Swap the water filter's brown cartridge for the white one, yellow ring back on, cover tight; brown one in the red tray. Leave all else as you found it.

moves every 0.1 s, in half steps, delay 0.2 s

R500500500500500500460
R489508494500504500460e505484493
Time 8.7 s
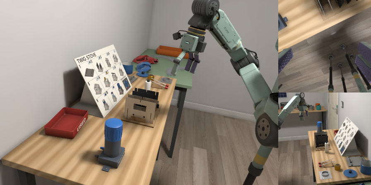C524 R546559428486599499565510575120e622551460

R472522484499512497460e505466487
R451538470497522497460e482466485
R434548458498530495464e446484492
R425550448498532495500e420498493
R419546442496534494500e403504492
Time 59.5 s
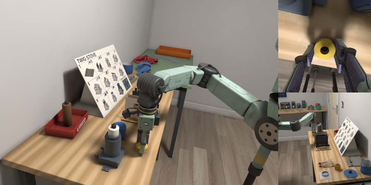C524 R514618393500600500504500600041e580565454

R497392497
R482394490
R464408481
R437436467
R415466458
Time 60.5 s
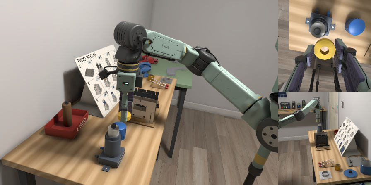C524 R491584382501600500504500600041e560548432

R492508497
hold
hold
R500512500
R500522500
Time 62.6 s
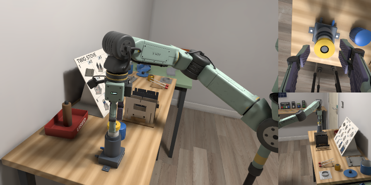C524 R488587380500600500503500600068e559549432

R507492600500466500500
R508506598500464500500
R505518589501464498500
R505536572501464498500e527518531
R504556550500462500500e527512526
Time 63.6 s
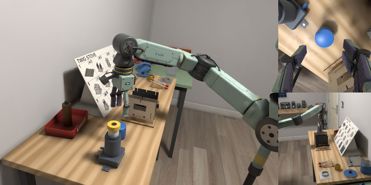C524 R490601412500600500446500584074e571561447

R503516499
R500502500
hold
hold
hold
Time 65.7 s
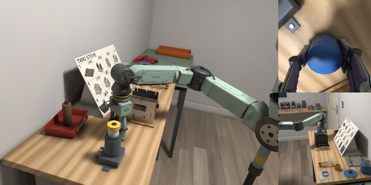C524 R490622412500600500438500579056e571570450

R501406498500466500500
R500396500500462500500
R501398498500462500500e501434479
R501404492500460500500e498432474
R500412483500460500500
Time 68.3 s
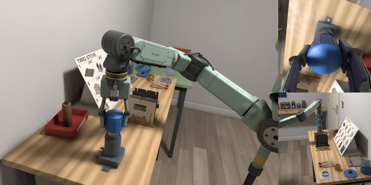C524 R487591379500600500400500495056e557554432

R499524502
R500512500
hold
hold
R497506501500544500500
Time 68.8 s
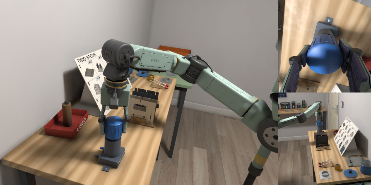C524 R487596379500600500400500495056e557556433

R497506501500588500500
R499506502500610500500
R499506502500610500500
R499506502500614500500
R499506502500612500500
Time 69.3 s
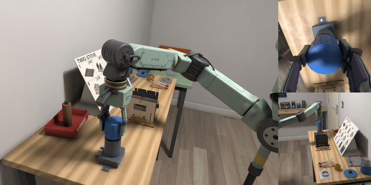C524 R487596379500600500420500560056e558552433

R500506500500614500500
R500506500500614500500
R500506500500612500500e501500503
R500506500500612500500
R500506500500610500500e499504502
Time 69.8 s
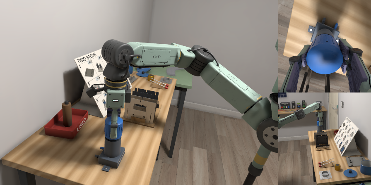C524 R487596380500600500507500600056e560547432

R500506500500614500500e499506502
R500506500500612500500
R500506500500612500500e499504502
R500506500500612500500e499508504
R500506500500614500500
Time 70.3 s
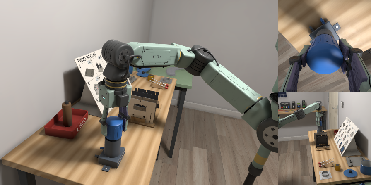C524 R487596380500600500587500550056e560547432

R501506498500610500500e499504502
R498506499500604500511
R498506499499570502500
R500504500499524502500
R503498499500460500500
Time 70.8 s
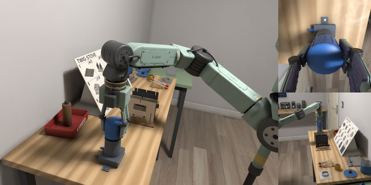C524 R487597380500600500593500464063e560546431

R500500500500412500500
R498500499500388500500e487534506
R500500500500384500500
R500500500501386498500
R500500500501384498500
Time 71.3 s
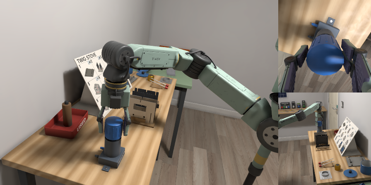C524 R487597380499600500595501532067e559552433

R500500500500386500500
R500500500500382500500
R500500500500384500500
R501500498500384500500e498502499
R500502500500386500500
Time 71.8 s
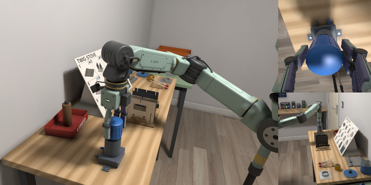C524 R487597380500600500519500598067e556557433

R500500500500386500500
R500502500500384500500e502496501
R500500500500382500500e504486499
R500498500500384500500
R500500500500386500500
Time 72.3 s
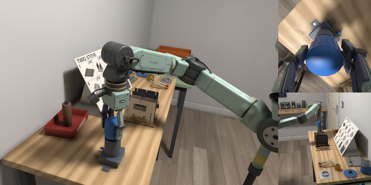C524 R487597380500600500425500566067e557557433

R500502500500382500500e502496501
R500500500500384500500
R500498500500384500500
R500502500500384500500e499496497
R500502500500384500500e506486500
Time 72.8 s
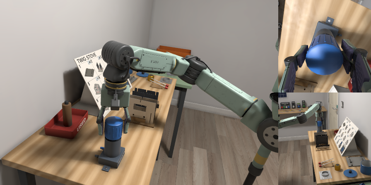C524 R487597380500600500405500469067e556558434

R500498500502384501500
R500498500500384500500
R500502500500382500500e500498500
R500500500500384500500
R500498500502390501479
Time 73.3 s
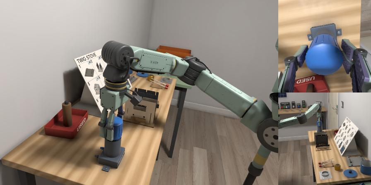C524 R487597380500600500478500403067e557558434

R500500500500428500500
R500502500500476500500
R500500500500540500500e504486499
R500500500500588500500
R500500500500612500500
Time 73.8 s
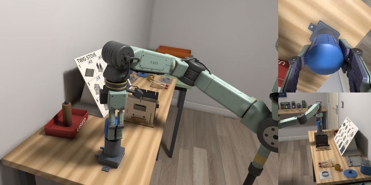C524 R487597380500600500519500402057e556558434

R500500500500618500500
R500500500500618500500
R500500500500616500500
R500500500500614500500
R500500500500616500500
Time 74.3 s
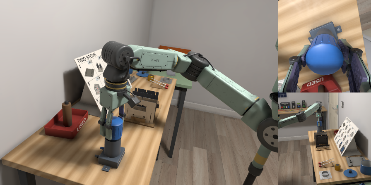C524 R487597380500600500426500433056e558552433

R500500500500616500500
R498500499500616500500e503490497
R499500497500618500500
R499500497500618500500e500502500
R498500499500616500500e497508501
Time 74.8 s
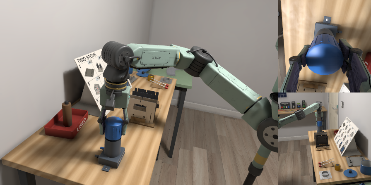C524 R487597380500600500405500530056e560547432

R498500499500616500500
R498500499499614502500e500500500
R498500499500616500500e500502500
R498500499500616500500e501496498
R498500499501616503500e498502499
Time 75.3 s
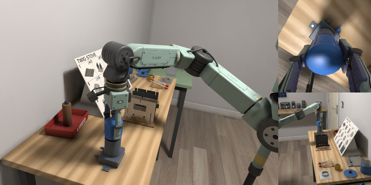C524 R487597380500600500477500597056e560548432

R498500499502618501500
R498500499500616500500e496508501
R498500499502618501500
R498500499502616501500e500500500
R497500501502616501500e498502499
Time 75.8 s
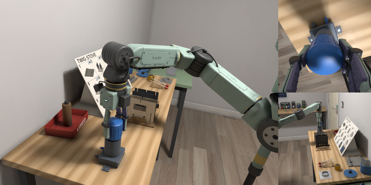C524 R487597380500600500573500569056e560548432

R497500501500616500500
R497500501500618500500
R497500501500610500511e504488495
R500500500500572500500
R500500500500530500500
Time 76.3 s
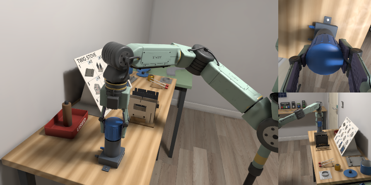C524 R487598380500600500596500473058e561545431

R500500500
hold
hold
R500500500500454500500
R500500500500408500500
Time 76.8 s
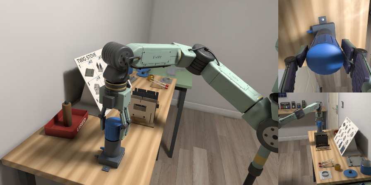C524 R487598380500600500592500461067e561545431

R500500500500384500500e487534508
R500500500500384500500
R500500500500386500500
R500502500502382501500
R500502500502384501500
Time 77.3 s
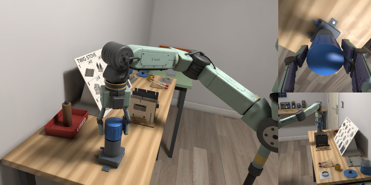C524 R487597380500600500586500551067e558552433

R500500500500384500500
R500500500500386500500
R500500500501384498500
R501500498501384498500e499498497
R500500500500384500500
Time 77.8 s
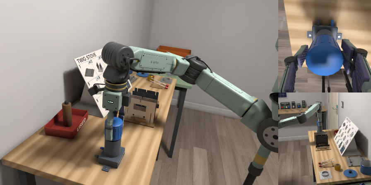C524 R487598380500600500500500600067e556558434

R500500500500382500500
R500500500500382500500e498502499
R500500500500382500500e503490499
R502498501500384500500
R500500500500384500500e499506502
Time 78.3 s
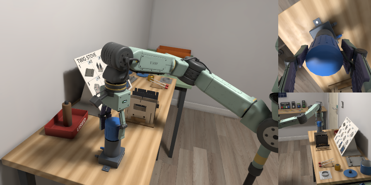C524 R487598380500600500413500550067e557557433

R500502500500384500500e501492498
R500500500500386500500
R500498500500384500500
R498500499500384500500e498500499
R500502500500386500500e503488499
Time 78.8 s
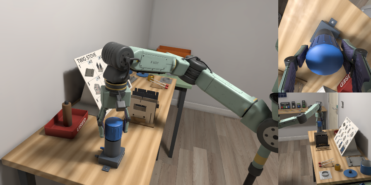C524 R487597380500600500413499450067e556558434

R502500501500384500500
R500500500500382500500
R498500499502384501500e501496498
R500500500502390501479e503488499
R502498501500430500500
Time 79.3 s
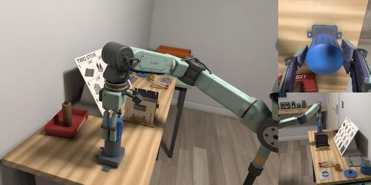C524 R487598379500600500500500400067e556558434

R500500500500480500500
R500502500500540500500
R500502500500588500500
R500502500500614500500
R500502500500618500500
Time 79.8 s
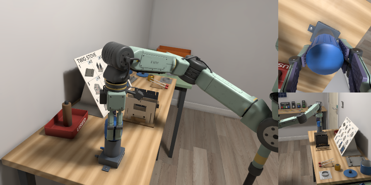C524 R487598380499600500501500400057e557556434

R500502500500616500500
R500502500500616500500e510472495
R498502499500616500500
R498502499500618500500
R498502499499616502500e503494499
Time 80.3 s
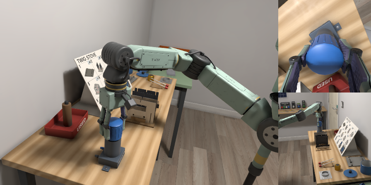C524 R487598380500600500414500450056e559549432

R498502499499618502500
R498502499499616502500e501494498
R498502499499616502500e499504502
R498502499499616502500
R498502499501614503500e497508503
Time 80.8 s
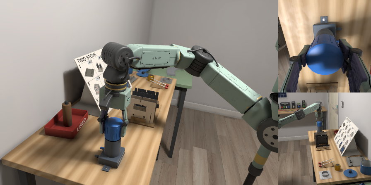C524 R487598380500600500413500549056e560548432

R498502499502616501500
R498502499502616501500e501496498
R498502499501616503500e499506502
R498502499502616501500
R497502501502616501500e500500500
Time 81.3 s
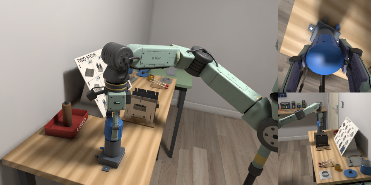C524 R487598380500600499498501600056e560548432

R497502501502616501500e498502499
R497502501502616501500
R497502501502618501500e499498497
R497502501502618501500e498502499
R500502500502618501500e496508501
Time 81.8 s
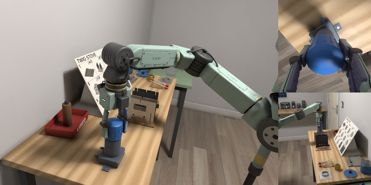C524 R487598379500600499585501553056e560548432

R500502500500616500500e498502499
R500502500500608500511
R499502502500574500500
R500500500500532500500
hold
